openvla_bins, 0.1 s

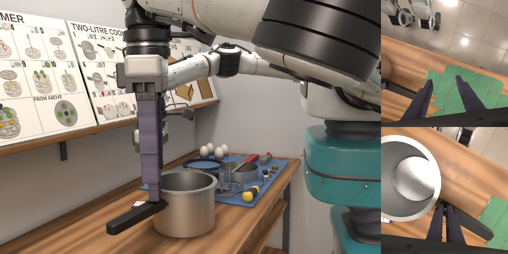R -84 161 796, 2 99 16, -14 16 -98, 8. L -57 62 508, 2 99 16, 0 16 -99, 55. Base. Camera 412, -3 -99 -16

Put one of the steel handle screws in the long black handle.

128 128 128 130 171 136 1 128 128 128 128 128 128 110 128 128 128
